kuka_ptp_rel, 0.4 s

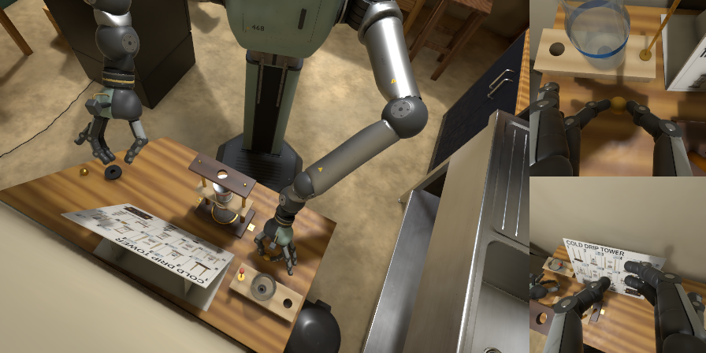R joints 140 60 -124 125 -64 -12 -120, 592 -299 441, 67 0 -74, 1 -100 1, 19, tips 0 -20 144, 23 18 146, 0 18 146, -23 102 129. L joints 86 19 -128 82 -28 -23 -139, 668 81 61, 51 -15 -84, -33 -94 -3, 20, tips 0 21 144, 23 -87 141, 0 -18 146, -23 -87 140. Torso joints 795. Base. Camera 900 13 1039, -46 2 -89, -13 99 9

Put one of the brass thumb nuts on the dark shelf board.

R: GRIP(19.6)
L: PTP_REL {A1 10.19, A2 6.03, A3 2.72, A4 14.04, A5 -7.56, A6 0.13, A7 2.67}
L: GRIP(5.7)
L: SET_index({index_x 0.0, index_y 1.5, index_z 0.6})
L: SET_ring({ring_x 0.0, ring_y 5.6, ring_z 2.9})
